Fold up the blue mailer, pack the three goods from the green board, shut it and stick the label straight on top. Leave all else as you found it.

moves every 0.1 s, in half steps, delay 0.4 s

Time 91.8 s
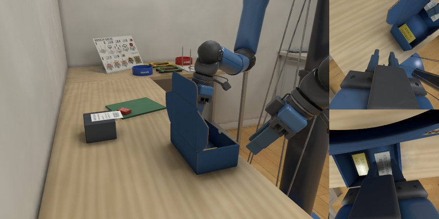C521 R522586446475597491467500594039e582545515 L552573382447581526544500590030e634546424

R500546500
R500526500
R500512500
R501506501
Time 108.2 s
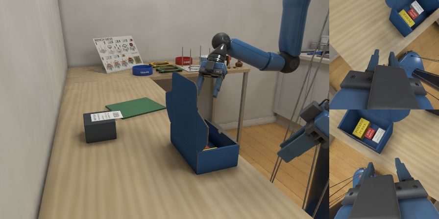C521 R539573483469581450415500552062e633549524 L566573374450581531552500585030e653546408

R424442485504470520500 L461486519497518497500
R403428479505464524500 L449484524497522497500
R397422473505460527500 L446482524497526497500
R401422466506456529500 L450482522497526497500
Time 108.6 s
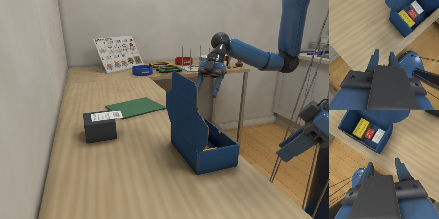C521 R538572483469580449413498550062e631549524 L566573374450581532554500584030e652545407

R408436446506454532500 L454480520497526497500
R414452422507454534500 L453480522497526500500
R423472403506454532500 L453480522497524500500
R434486391504456531500 L453482522497524497500
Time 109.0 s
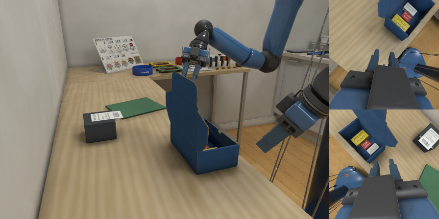C521 R518557478470577444405481525030e608547521 L555569379458582537567501574030e642542403

R462496381504466525500 L450482522497526497500
R494500376504478517500 L450482522497526497500
R527500376 L453480519497524497500
R547500378500498503500 L456480519496524499500
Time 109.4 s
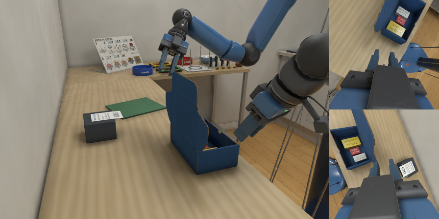C521 R499546463473573437410458490030e585538514 L545565384466584543580501560030e630536399

R555502377 L465482517497520500500
R553502383 L475488512499512499500
R543502406 L486494506499506499500
R530502435
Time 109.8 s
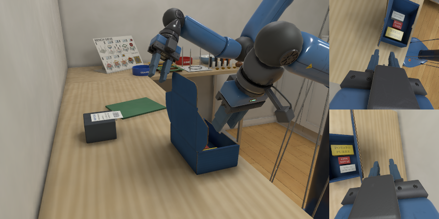C521 R497545432476571434420447472030e580532500 L532561389479586547591500541030e614524397

R514500467
R505498491
hold
hold
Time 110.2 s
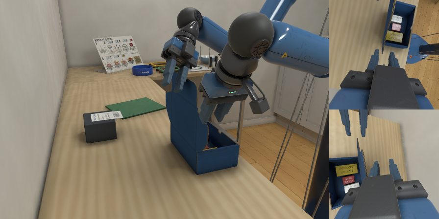C521 R506546411476571434420447472030e582530492 L528559391484586547594500533030e609520396

hold
hold
L501500499
L501500499
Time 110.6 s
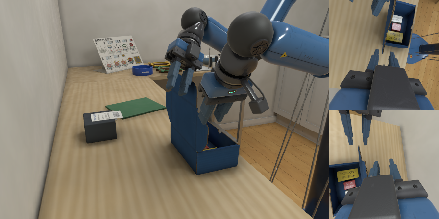C521 R508546406476571434420447472030e583530490 L528559391484587547594500533030e609520396

hold
hold
L498508509
L495520514499500501500
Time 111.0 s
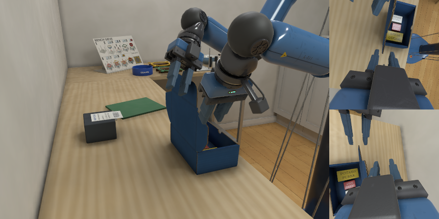C521 R508546407476571434420447472030e583530490 L528559391484587547594500533030e609520396

L494532519
L491536522
L492532520
L495524514
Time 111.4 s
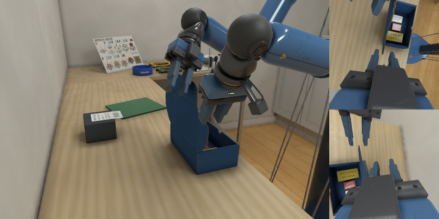C521 R508546407476571434420447472030e583530490 L527561392483587547594500533030e609520396

L499512507
hold
hold
L500500500500500500470
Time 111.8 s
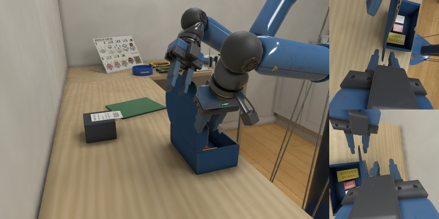C521 R508546407476571434420447472030e583530490 L526568396483587547594501533030e609521399

hold
hold
hold
hold
hold
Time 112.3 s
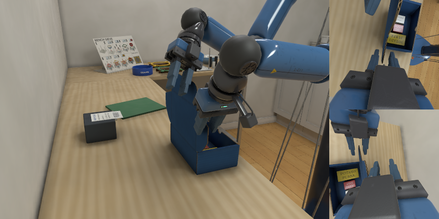C521 R508546407476571434420447472030e583530490 L526569397483587547594501533030e610521399

R503498500 L501500501
R516492504
R534486507
R550488513
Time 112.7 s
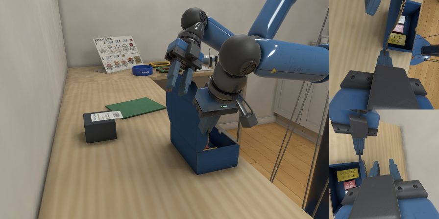C521 R508546407476571434420447472030e583530490 L525569397483587547594501533002e609521399

R559498519
R559512519
R553524519
R543534515
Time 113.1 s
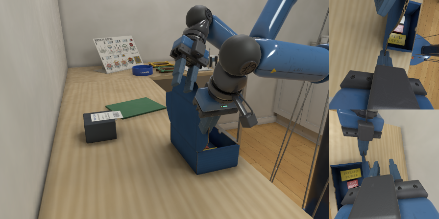C521 R514544408475571434420447473030e587533492 L526569397483587547595501532002e610521399

R532544510
R520548508
R512546505
R506532503
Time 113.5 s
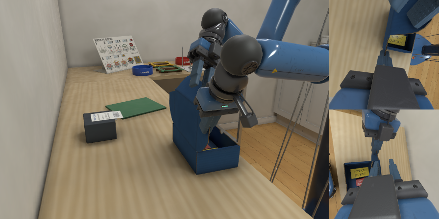C521 R524547412475571434420446473029e594538496 L526569397483587547595502532002e610522400

R502512504
R490484520
R475462542
R455450564
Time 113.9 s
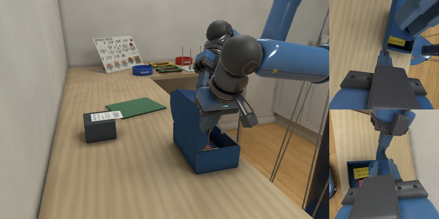C521 R528555413475570434420446473029e600541500 L526569397483587547595502532002e610522400

R441450579
R442466588 L500500500
R446484592
R446490597
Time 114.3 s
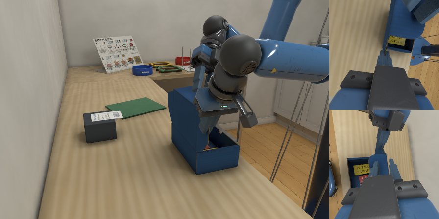C521 R523548421475571434420447472030e597541501 L526569397483587547594501533002e610521399

R448496599503500494500
R456518593512502478500
R467540584519502461500
R476550568523502451500
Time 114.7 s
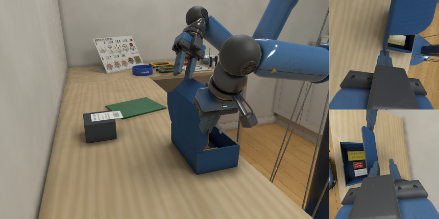C521 R512544439476571434420447472030e591540506 L526569397483587547594501533002e610521399

R484552553525502449500
R490542540519502458500
R496530529514500470500
R499514516509500484500
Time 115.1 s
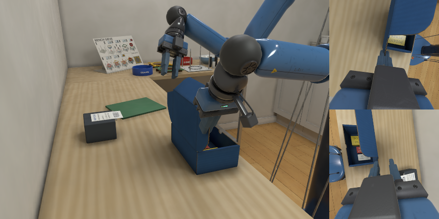C521 R503549459491580441411468469030e581535511 L526569397483587547594501533002e610521399

hold
hold
R501500499
hold
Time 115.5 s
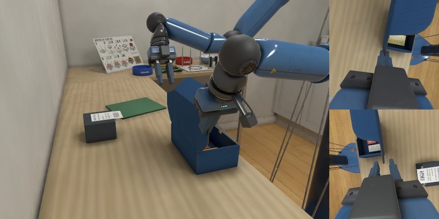C521 R501557467516586452406499467030e569526511 L525569397483587547594501533002e609521399

hold
R507510495500502503500
R515524489499504504500
R515536481
R510542477499500501500
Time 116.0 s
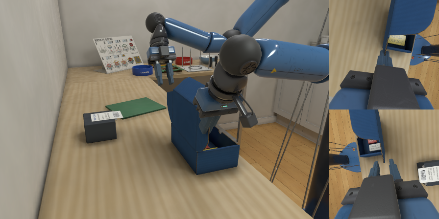C521 R501557467516587453405499468030e568526511 L526569397483587547594501533002e610521399

R506540478
R505530483
R502516491
hold
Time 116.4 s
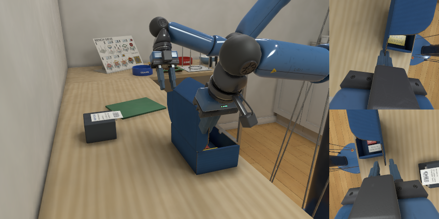C521 R504564464513587452405497469030e573529510 L526569397483587547594501533002e610521399

hold
R500498500
R500498500500500500470
hold
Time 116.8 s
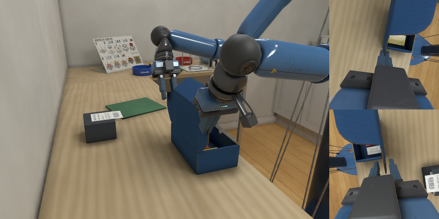C521 R505569461513587452405497469030e574530509 L526569397483587547594501533002e610521399

hold
hold
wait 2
R501500499500502500500 L501500501500498500500
R503500500500516497500 L503500503501486499500
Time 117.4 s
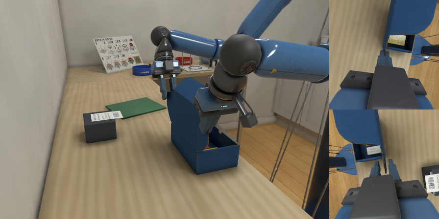C521 R505569461513587452405497469019e574530509 L526569397483587547594501533002e610521399

R507500501503532494500 L507500504501470499500
R518500501501556496500 L513500509500448500500
R528504499501576499500 L519500515500428500500
R532504494500586500500 L522502523500414503500
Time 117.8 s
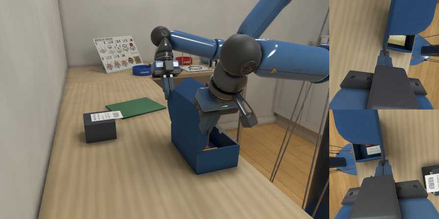C521 R505569461512587451404497471005e575531509 L526569397482587547594501535002e611523400

R535506491497592503500 L523502529502406504500
R536508487495596506500 L518504533500404508500
R535510483492594509500 L516506536501406511500
R533512482488588513500 L514508535502414518500
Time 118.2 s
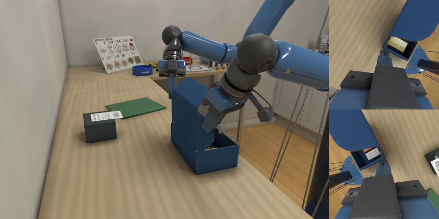C521 R507569461495587450400499509002e585538511 L528569398467587538575500566002e621532405

R532516483484578518500 L513512533502422524500
R532522489479560526500 L515518528500440535500
R531528496475542537500 L521524522496458545500
R531534504475522545500 L526530516489478550500
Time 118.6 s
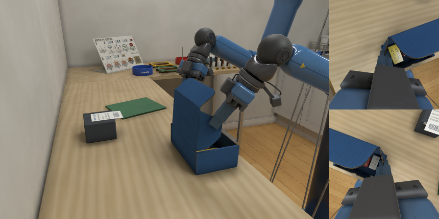C521 R515569459458583464431496572002e608546513 L533569405445583504512503599002e640544418

R529538510481508548500 L527534512485492549500
R523534510485500543500 L523530507485500543500
R515528508490498534500 L516524504487502535500
R510526507493498529500 L510522501488502527500
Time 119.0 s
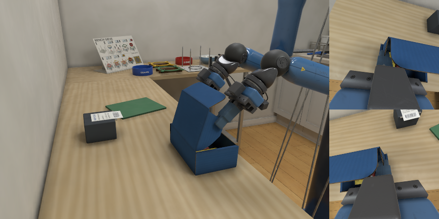C521 R522573456427565479473501596002e624549520 L537573411429565474465498594002e658548424

R509526505493498526500 L507522501488502525500
R507524504495498523500 L507518501491502522500
R506514503498498514500 L504510501495502514500
R504506501
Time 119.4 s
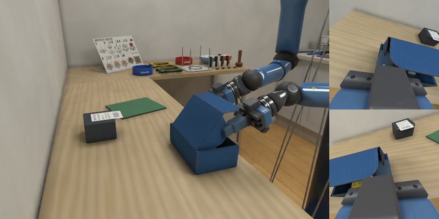C521 R527579458410535474473504596002e634548530 L542579413412535468464496593002e672549424

hold
hold
R501502501500500500500
hold
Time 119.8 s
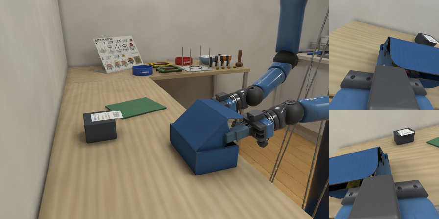C521 R528583458406519471471502596002e635548531 L543583413407519468467497594002e674549424

hold
L500498503
hold
hold
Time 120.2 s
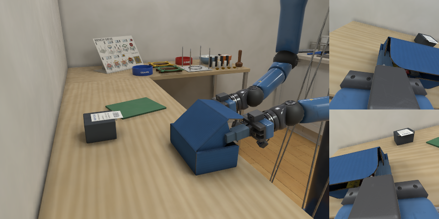C521 R528583458406519471471503596002e635548531 L543583413407519468467497594002e674549424

R501502499500500500540 L499498501
R501502499500500500540
R501502499501500499540
R500502500501500499540
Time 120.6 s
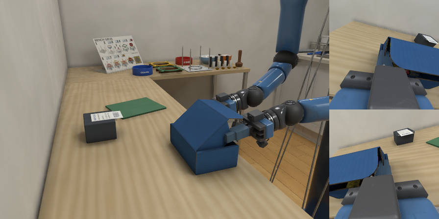C521 R528583458406519471471503596002e635548531 L543583413407519468466497594002e674549424

R500502500500500500540
R500500500500500500540
R500500500500500500527
hold
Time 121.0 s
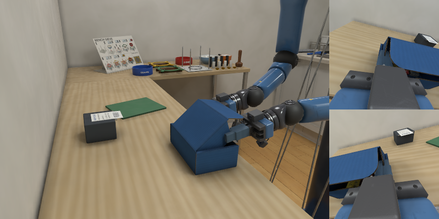C521 R528583458406519471471503596012e635548531 L543583413407519468467497594002e673549424

hold
R501498501
R504496501
R522494506
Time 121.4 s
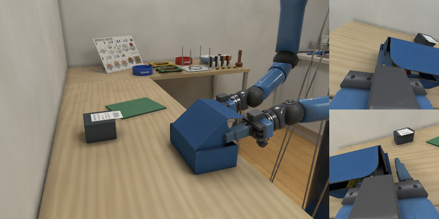C521 R528584458406519471471503596060e635548531 L543583413407519468467497594002e674549424

R539492514500498500500
R537494525501498496500
R522496539505500491500
R506492541508496491500
R496488534513492495500
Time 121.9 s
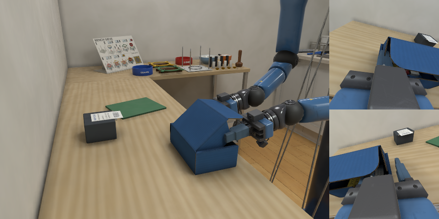C521 R530583459406519471471503596060e636548533 L543583413407520468467497594002e674549424

R493484529514490497500
R493482529514488497500
R494484530517488496500
R494482524518488498500
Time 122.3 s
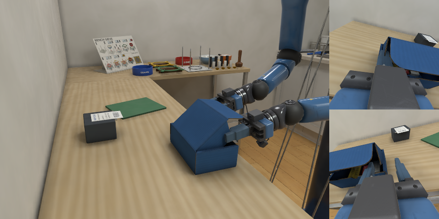C521 R536582466408525470469501595060e643546539 L543583413407519468467497594002e674549424

R495478514518486498500
R496476507521484498500
R497476503522482496500
R499476501522482496500
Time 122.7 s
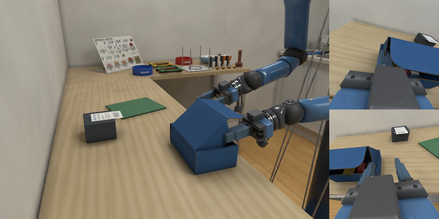C521 R534578473411531466461491592060e650545539 L543583413407520468467497594002e674549424

R499472501527480497500
R498460496539470495500
R501450487551460492500
R503452476556456492500
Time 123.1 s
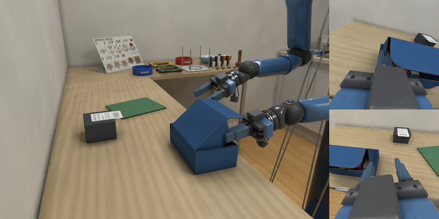C521 R533572475417540460449477583060e652545536 L543583413407520468467497594002e674549424

R505464462558456490500
R509482440559458489500
R511496420559460489500
R514502407559460489500
